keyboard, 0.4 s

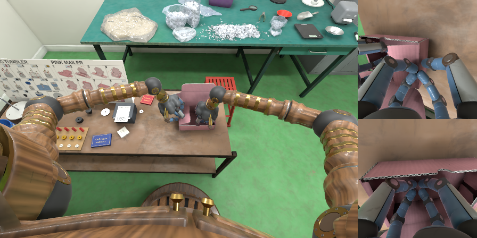R 142 835 510, -15 98 12, -70 -19 69, 14, tips 0 -16 178, 18 0 179, 0 18 179, -19 1 180. L 2 787 507, 43 90 1, -62 31 -72, 20, tips 0 27 175, 12 0 166, 0 -13 167, -12 1 166. Base. Camera 858, 0 85 52, 100 0 0

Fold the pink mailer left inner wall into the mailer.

R> z23 ring 0 0 -1 L> a3 r8 w2 i1 z44 index 15 -1 5 middle 0 -12 4 ring -16 -2 4 B 0 0 -0.1
